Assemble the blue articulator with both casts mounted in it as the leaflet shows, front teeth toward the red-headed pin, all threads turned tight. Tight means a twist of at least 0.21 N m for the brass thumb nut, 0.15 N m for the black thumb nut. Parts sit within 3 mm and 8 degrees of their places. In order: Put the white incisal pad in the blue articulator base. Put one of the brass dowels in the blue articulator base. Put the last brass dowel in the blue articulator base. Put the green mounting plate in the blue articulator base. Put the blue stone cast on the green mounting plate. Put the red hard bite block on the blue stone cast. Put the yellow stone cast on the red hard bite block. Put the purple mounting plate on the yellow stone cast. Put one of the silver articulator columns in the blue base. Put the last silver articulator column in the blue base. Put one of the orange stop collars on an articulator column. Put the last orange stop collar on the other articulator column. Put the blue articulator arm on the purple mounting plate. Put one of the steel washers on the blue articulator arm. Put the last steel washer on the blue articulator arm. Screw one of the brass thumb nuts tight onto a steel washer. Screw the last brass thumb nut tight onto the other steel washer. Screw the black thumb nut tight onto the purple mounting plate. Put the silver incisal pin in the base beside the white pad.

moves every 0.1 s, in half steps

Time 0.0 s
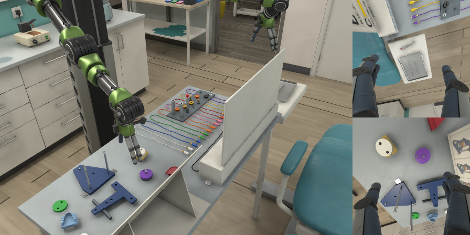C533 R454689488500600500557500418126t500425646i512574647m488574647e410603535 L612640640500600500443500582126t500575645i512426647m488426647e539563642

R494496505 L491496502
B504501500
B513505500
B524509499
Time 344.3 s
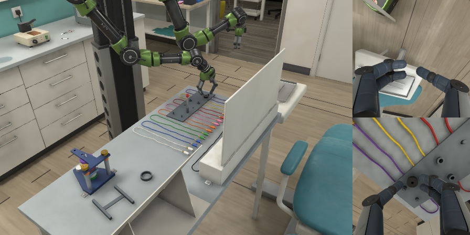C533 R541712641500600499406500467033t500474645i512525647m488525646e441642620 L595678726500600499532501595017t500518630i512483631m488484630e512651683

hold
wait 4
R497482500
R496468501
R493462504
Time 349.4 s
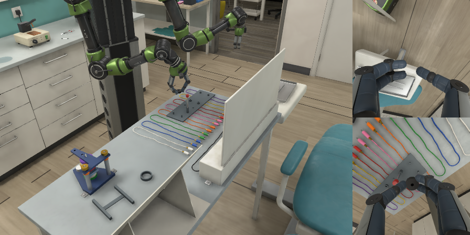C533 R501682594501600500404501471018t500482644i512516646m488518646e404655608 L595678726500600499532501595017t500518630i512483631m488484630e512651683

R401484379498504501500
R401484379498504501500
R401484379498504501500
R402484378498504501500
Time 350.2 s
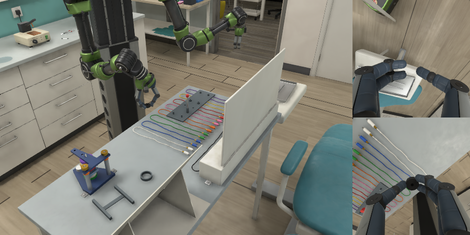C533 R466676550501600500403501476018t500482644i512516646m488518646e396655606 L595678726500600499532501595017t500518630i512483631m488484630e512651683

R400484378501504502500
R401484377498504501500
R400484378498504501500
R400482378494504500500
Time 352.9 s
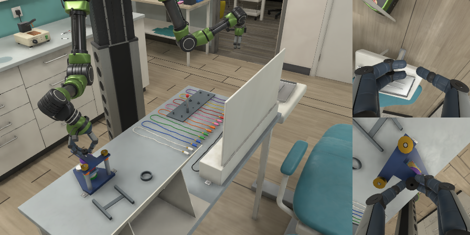C533 R412687484498600500401498483018t500482645i512516646m488518646e393644566 L595678725500600500532500595017t500518630i512483631m488484630e512651683

R500506503498500501500
R498504501
R498504501
R498504501
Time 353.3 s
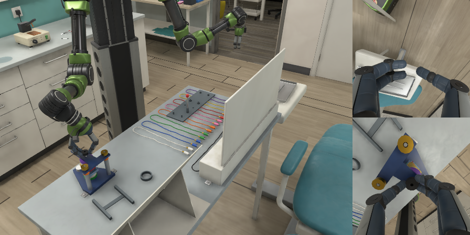C533 R412688484497600499401497483018t500482645i512516646m488517646e393645566 L595678725500600499532501595017t500518630i512483631m488484630e512651683

R498506501
R498508501
R498512501
R498512501
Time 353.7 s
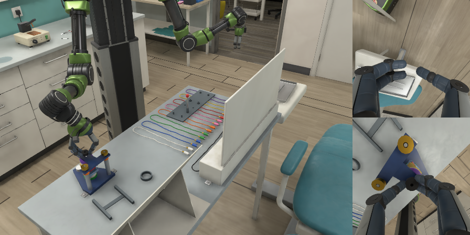C533 R412688484497600499401497483017t500482645i512516646m488517645e393644566 L595678726500600499532501595017t500518630i512483631m488484630e512650683

R497500500i500492497m500491497
R498498501
R498500501
hold
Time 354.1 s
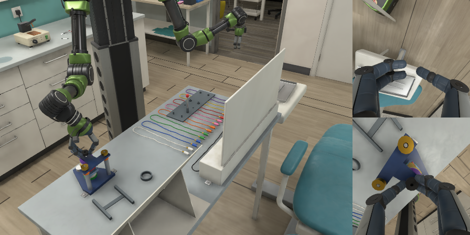C533 R412688483497600499401497483018t500482645i512516646m488517645e393644566 L595678725500600500532500595017t500518630i512483631m488484630e512651683

hold
hold
R497494503
R498490501
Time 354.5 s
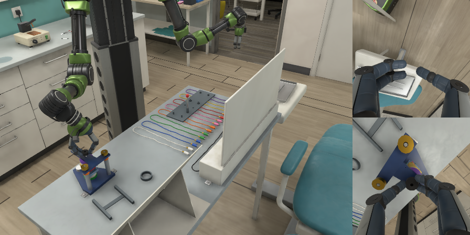C533 R412687484497600499401497483018t500482645i512516646m488517645e393645566 L595678725500600499532501595017t500518630i512483631m488484630e512651683

R498488501
hold
hold
hold
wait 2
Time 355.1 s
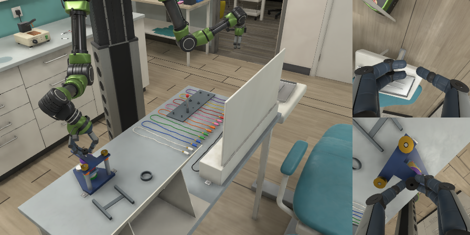C533 R412686484497600499401497483018t500482645i512516646m488517645e393644566 L595678725500600500532500595017t500518630i512483631m488484630e512651683

hold
R498500501
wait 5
R497502503
R495504504499500496500
R494506505
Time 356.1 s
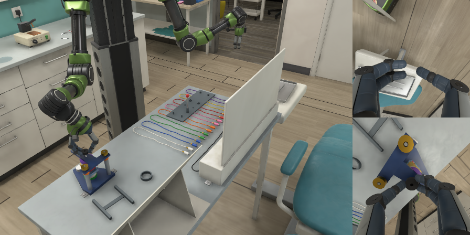C533 R412687484498600499401498483018t500482645i512516646m488517645e393645567 L595678725500600500532500595017t500518630i512483631m488484630e512651683

R495506504
hold
R498504501
R498504501
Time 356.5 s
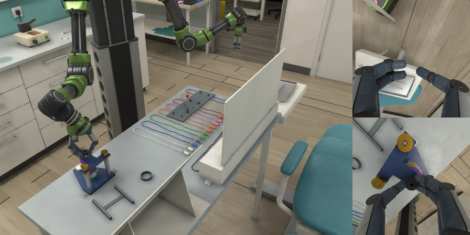C533 R412688484499600499401499483018t500482645i512516646m488517645e393645567 L595678725500600499532500595017t500518630i512483631m488484630e512651683

R498506501
R498508501
R498510501
R498508501
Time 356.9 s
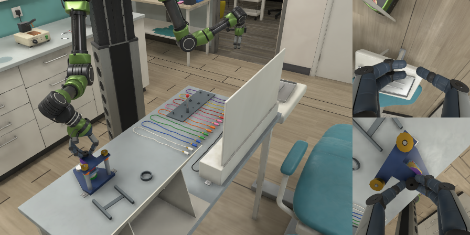C533 R412690484499600499401499483018t500482645i512516646m488517645e393645568 L595678725500600499532500595017t500518630i512483631m488484630e512651683

hold
hold
R497502503502510499500t500514495i500490497m500490497
R494502502503526497500t500522490i500484494m500484494
R494502502503556497500t500523489i500483493m500483493
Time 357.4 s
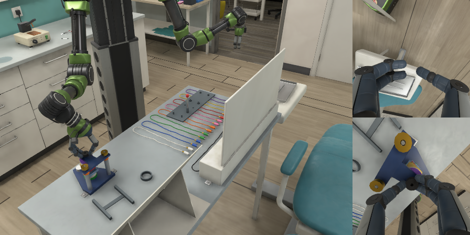C533 R412690484500600499401500489017t500482645i512516646m488517645e392645568 L595678725500600499532501595017t500518630i512483631m488484630e512650683

R496502501502582499500t500522490
R497502503500598500500t500521490
R497502503500604500500t500522490i500482493m500482493
R497502503500604500500
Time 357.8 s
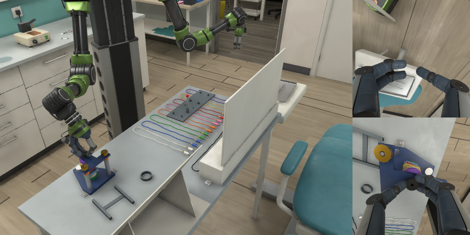C533 R411690484500600500410500543016t500483644i512515646m488517645e393649576 L595678725500600499532501595017t500518630i512483631m488484630e512651683

R498502504500606500500
R498502504498606501500
R498502504498600501500t500517493i500487495m500487495
R498500504497568500500t500506498i500495499m500495499
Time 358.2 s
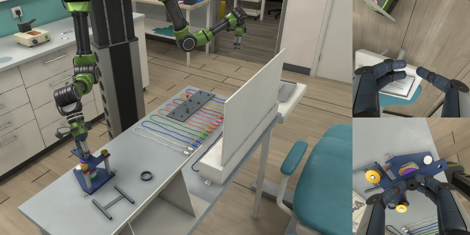C533 R411690484500600501454499589016t500483644i512515646m488517645e395652583 L595678725500600500532500595017t500518630i512483631m488484630e512651683

R498502504499524498500t500499500i500501500m500501500
R498502504500464500500t500498500i500502500m500502500
R498502501500416500500t500498500i500504500m500503500
R498502501500386500500t500499500m500503500
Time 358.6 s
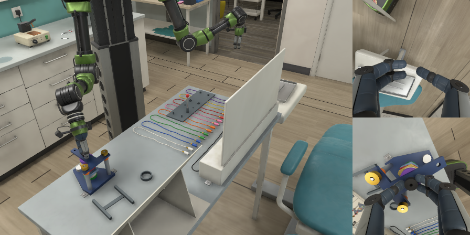C533 R411690485499600501445499584022t500478645i512517646m488518645e394651583 L595678726500600499532501595017t500518630i512483631m488484630e512651683

R498500501499376498500m500502500
R497498500500374497500t500500499
R499498498500374497500t500499501i500497501m500498501
R499496498502374499500
